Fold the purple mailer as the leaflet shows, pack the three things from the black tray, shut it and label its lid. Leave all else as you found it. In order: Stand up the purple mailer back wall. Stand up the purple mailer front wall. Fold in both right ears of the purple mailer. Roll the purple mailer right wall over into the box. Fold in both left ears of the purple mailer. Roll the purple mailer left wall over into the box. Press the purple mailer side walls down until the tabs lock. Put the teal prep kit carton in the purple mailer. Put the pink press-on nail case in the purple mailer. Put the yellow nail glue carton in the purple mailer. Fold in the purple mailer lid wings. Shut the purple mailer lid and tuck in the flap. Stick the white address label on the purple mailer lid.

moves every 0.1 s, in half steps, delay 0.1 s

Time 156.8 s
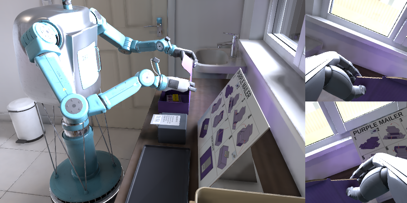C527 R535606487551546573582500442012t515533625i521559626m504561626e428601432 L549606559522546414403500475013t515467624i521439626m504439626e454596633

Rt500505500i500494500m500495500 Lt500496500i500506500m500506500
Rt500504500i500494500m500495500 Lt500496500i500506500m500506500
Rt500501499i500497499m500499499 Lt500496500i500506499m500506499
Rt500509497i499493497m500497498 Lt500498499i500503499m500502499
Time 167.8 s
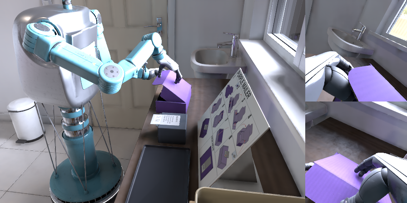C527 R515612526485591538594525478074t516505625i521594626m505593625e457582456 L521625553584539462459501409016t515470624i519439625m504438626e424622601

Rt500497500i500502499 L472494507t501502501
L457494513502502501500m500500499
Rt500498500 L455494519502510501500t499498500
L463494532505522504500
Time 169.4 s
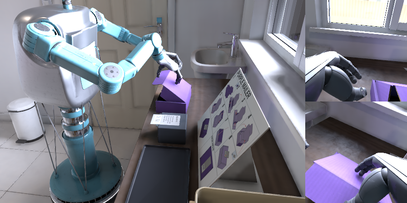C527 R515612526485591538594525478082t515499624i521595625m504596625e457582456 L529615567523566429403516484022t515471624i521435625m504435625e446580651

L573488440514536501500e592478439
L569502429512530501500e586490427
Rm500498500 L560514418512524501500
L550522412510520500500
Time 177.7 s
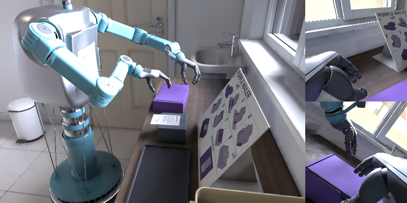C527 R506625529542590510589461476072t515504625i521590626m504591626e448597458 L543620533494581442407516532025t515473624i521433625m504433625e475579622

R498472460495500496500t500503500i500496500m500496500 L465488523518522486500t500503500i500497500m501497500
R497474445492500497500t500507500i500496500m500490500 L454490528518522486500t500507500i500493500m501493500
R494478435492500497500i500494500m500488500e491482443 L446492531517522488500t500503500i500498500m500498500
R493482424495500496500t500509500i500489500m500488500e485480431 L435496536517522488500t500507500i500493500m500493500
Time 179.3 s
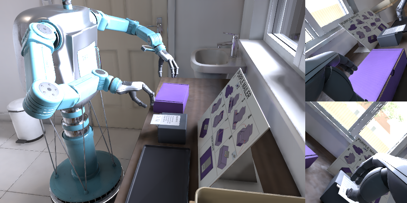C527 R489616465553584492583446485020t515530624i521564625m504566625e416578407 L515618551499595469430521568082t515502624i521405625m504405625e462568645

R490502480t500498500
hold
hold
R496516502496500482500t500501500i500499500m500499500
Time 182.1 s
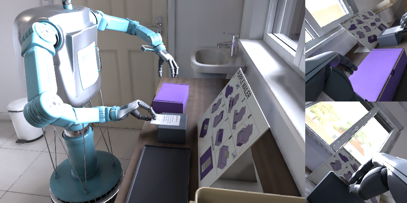C527 R495628459585550484549413491000t515539624i521552625m504553626e411590413 L515618551499595469430521568082t515502624i521405625m504405625e462568645

Rt501510497
hold
hold
R489492501
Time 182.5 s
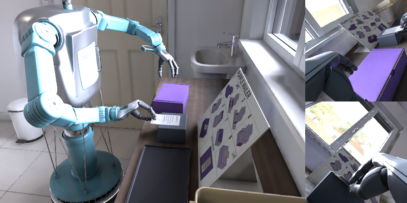C527 R495628459585550484549413491000t515540624i521552624m504553626e411590413 L515618551499595469430521568082t515502624i521405625m504405625e462568645

R478478503
R462456506
R458434508
R473434509
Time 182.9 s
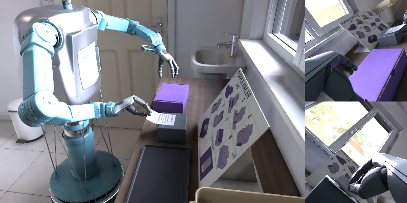C527 R489621460585550484549413491000t515541624i521552624m504551625e409588410 L515618551499595469430522568082t515502624i521405625m504405625e462568645

R491442518
R515454549498502499500e535516520
R535464582498504499500e568544549
R550474609500504500500e586562581
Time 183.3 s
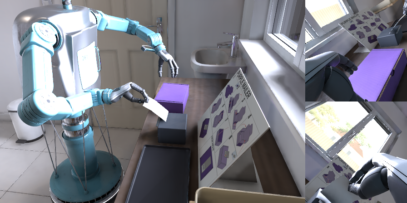C527 R489610467585550483549413491000t515541624i521552624m504551625e409586410 L515617551499595469430521568082t515502624i521405625m504405625e462568645

R556480621500504500500e591564602
R553486619e581552608
R547492606500502500500e568538602
R543498596500504500500e556526598
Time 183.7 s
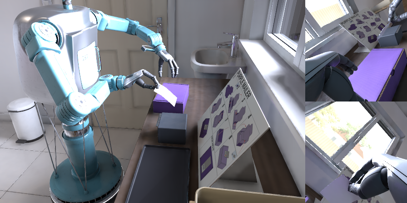C527 R501606491585550481549413490000t515541624i521552624m504551625e428599429 L515618551499595469430521568082t515502624i521405625m504405625e462568645

R541500592e545520595
R539504588500502500500e538514592
R537508584e532508590
R536510581502502501500t500510496i500494498e526504588
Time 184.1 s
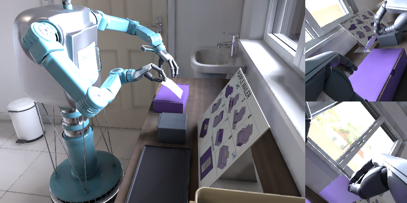C527 R510607510584550478548413488000t515541624i521552624m504551625e438603450 L515618551499595469430521568082t515502624i521405625m504405625e462568645

R533512576e520500583
R521508549500500500500
hold
hold
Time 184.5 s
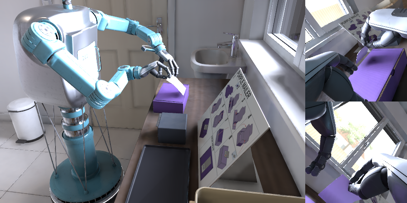C527 R515608523584550477548413488000t515541623i521552624m504551625e443603466 L515618551499595469430521568082t515502624i521405625m504405625e462568645

hold
R490518503
R482534504
R476538505
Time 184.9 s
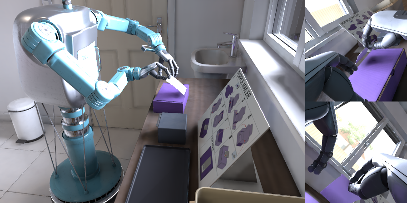C527 R514611523584550478548413488000t515541623i521552624m504551625e442604466 L515618551499595469430521568082t515502624i521405625m504405625e462568645

R478536506
R480536507
R482536507
R486538502e491508508
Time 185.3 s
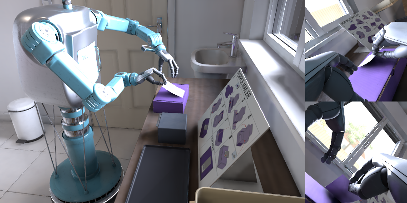C527 R510618525584550478548413488000t515541623i521552624m504551625e438607467 L515618551499595469430521568082t515502624i521405625m504405625e462568645

R492536501
R497532500
R500528500
R500518500
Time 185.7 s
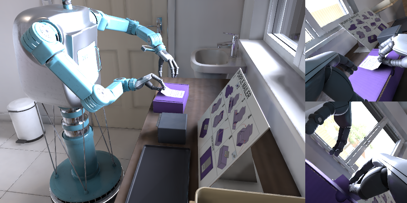C527 R508626525584550478548413488000t515541623i521552624m504551625e436609469 L515618551499595469430521568082t515502624i521405625m504405625e462568645

hold
hold
hold
L504488505503502500500
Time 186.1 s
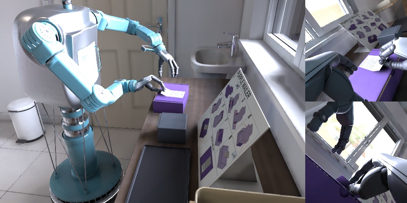C527 R508627525584550478548413488000t515541623i521552624m504552625e435609470 L515618551499595469430521568082t515502624i521405625m504405625e462568645

L506476509506506499500t500498500i500503500m500503500
L507480508510508500500t500495500m500502500
L510492503513512503500t500498500i500502500m500502500
L513498500513514503500t500498500
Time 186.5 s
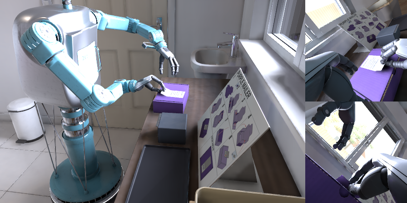C527 R508627525584550478548413488000t515541623i521552624m504552625e435609470 L516614553497596474433518572077t515499624i521407625m504407625e463566645

L512500497514514501500t500495500i500505500m500503500
L515502494514512501500t500498500i500503500
L516504492514512501500t500494500i500507500m500507500
L516506492514512501500t500490500i500510500m500512500
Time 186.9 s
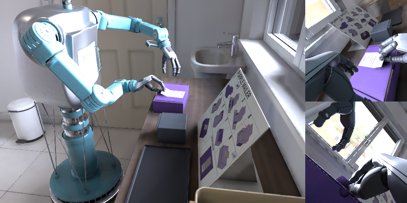C527 R508627525584550478548413488000t515541623i521552624m504552625e435609470 L519615552494599484440509580071t515495624i521411625m504409625e468565641

L516508489513512500500t500489500i500512500m500512500
Rt499510496 L515510487513514500500t500489500i500512500m500512500
L515510487516514499500t500490500i500512500m500512500
L514512488514512501500t500491500i500511500m500512500
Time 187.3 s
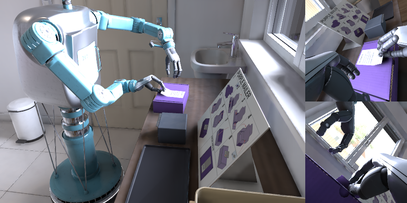C527 R508627525584550478548413488000t515541623i521552624m504552625e435609470 L522617551493600495449501586044t515483624i521425625m504424625e473565635

L513514487514512501500t500490500i500506500m500511500
L510516487514514501500t500490500i500505500m500505500
L510516487514514501500t500489500i500505500m500505500
L507516490514512501500t500496500i500505500m500505500
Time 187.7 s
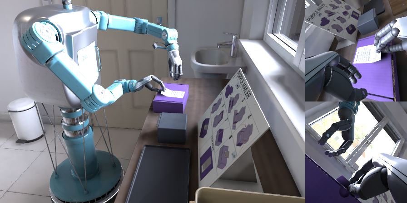C527 R508627525584550478548413488000t515541623i521552624m504552625e435609470 L524620548492599506457491590022t515472625i521434625m504435625e478565627

L504516491513512500500t500496500i500505500m500505500
L503518492511510499500t500498499i500502499m500501499
L504520495510508500500t501492498i500505499m500502499
L501522498t500498500i500502500m500502500e507498488
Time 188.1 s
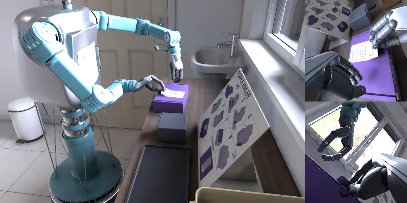C527 R508627525584550478548413488000t515541623i521552624m504552625e435609470 L525623547493598516465483592012t515466624i521439625m504440625e481565621

L500524500503502500500t500497499i500502500m500501500
L500526500t500491497i500506498m500503499
R501498498 L500528500t500499500i500501500m500501500
R504490498 L500520500t500495499i500503500m500502500
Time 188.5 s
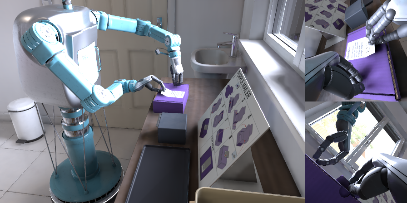C527 R508627525584550478548413488000t515541623i521552624m504552625e436610470 L526628547493598518466481592000t516459622i521445624m504443624e482566619

R506480499 L500512503500500500500t501493498i500504499m500502500
R508476499 Lt500505502i500495502m500497502
R511476499 Li500493502m500496502
R512478497 L498510506i500492503m500495503
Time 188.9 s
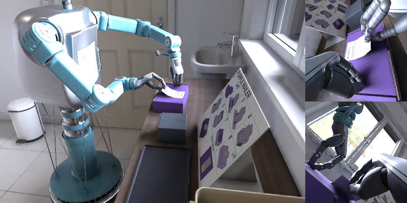C527 R509623524584550478548413488000t515541623i521552624m504552625e436609469 L526629546494598517466482592000t515460623i521447623m504445624e482566618

R516478495 Li500491503m500494503
R519480495 Li501491503
R519480495 Li501490503m499494503
R518482496e515488497 Li501490503
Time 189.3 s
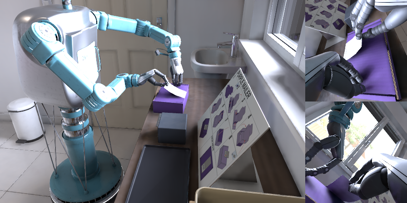C527 R512619524584550478548413488000t515541623i521552624m504552625e438607468 L526628547494598517466482592005t515464625i521446624m504444624e481566619

R521482496e515486497 Li501489503m499494503
R524484495e514488498 Li501488503m499493503
R522484494 Li501488503
R522484494 Li501487503m500493503
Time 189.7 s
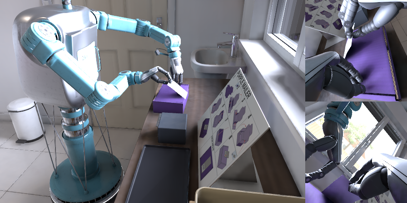C527 R517615523584550478548413488000t515541623i521552624m504552625e441605467 L526628547494598518466481592006t515464625i521445624m504443625e481566619

R521484496 Li501487503
R518482496 Li501487503m500493503
R518480496 Li501487503
R516478495 Li501486503
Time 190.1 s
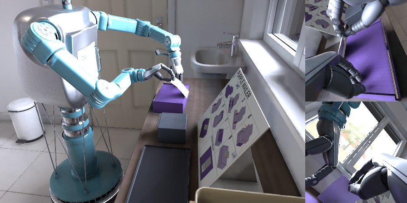C527 R520611522584550478548413488000t515541623i521552624m504552625e443603466 L526628547494598518466481592007t515465625i521444625m504442625e481566619

R515478497 Lm500493503
R512478497
R510476497 Li501486504
R504476498
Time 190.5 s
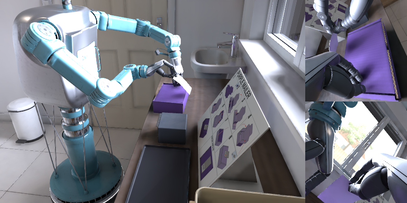C527 R523606521584550478548413488000t515541623i521552624m504552625e445601466 L526628547494598518466481592007t515465625i521443625m504442625e481566619

R500476500 Li501485504
R496476502e510490497 Lm499493503
R494478501 L498514499
R497486500 L498498499i501484503
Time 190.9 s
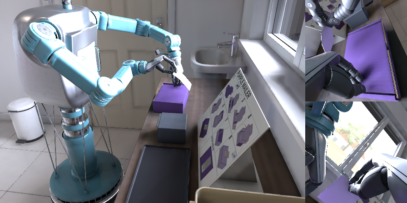C527 R522600521584550478548413488000t515541623i521552624m504552625e446600465 L526628547494598518466481592008t515465625i521443626m504441625e481566619

L498480499
L500466500m500497501
L502460501i500504499m501504498
L500474500i499512498m501506498
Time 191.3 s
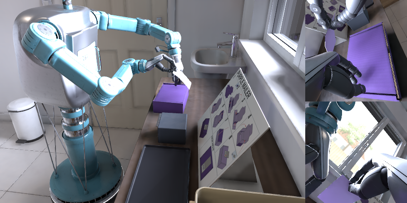C527 R522599521584550478548413488000t515541623i521552624m504552625e447599465 L526623547494598518466481592018t516465625i522428628m504435628e482564619

Li499512498m500505498
Li499508498m500503499
hold
Li500501499
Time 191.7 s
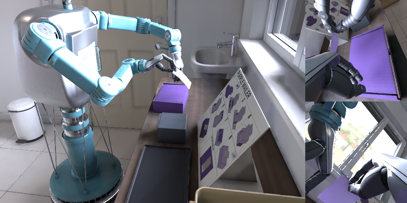C527 R522599521584550478548413488000t515541623i521552624m504552625e447599465 L525621547493598518466481592009t516465625i521442626m504441626e482563620

L500500500
R484514505
R458538516500498500500
R447552520
R455552516500498500500
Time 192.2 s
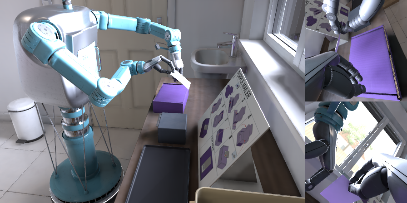C527 R518603522584550478548413488000t515541623i521552624m504552625e445601465 L526621547493598518466481592008t516465625i521442625m504441626e482563620

R467546510e482516504
R475538506
R481534505
R479532504
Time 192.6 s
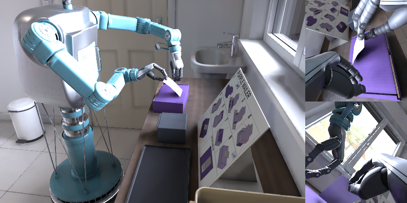C527 R510612525584550479548413488000t515541623i521552624m504552625e440606467 L525621547493598518466481592008t516465625i521441625m504441626e482563620

R482532504
R485534503
R488536503
R492534501
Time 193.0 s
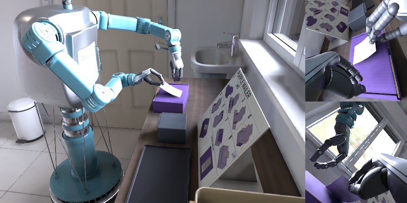C527 R506619526584550479549413488000t515541623i521552624m504552625e437608468 L525621547493598518466481592008t516465625i521441625m504441626e482563620

R494532501
R500528500
R500520500
hold
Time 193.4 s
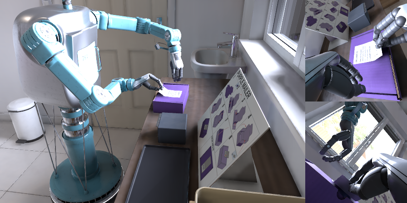C527 R505626526584550479548413488000t515541623i521552624m504552625e435610469 L525621547493598518466481592008t516465625i521441625m504441626e482563620

hold
hold
L489500501493492500500t500505500i500495500m500495500
L479498504483486499500t500502500i500498500m500498500
